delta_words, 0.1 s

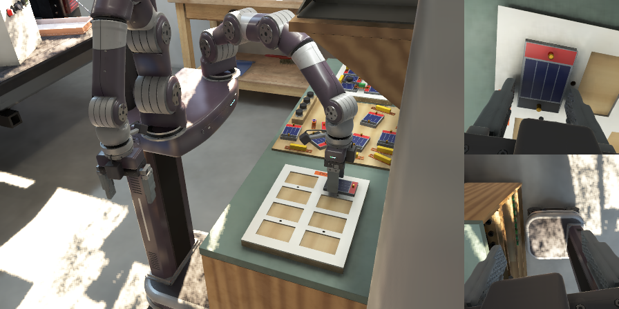R -284 624 790, 1 100 1, -97 0 24, 94. L 237 737 944, 1 100 -1, -41 0 -91, 63. Base. Camera 782, -4 56 83, 100 7 0

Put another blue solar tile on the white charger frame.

R right 0 tipaway 0 L right 7 up 25 away 13 ccw 3 B500500500
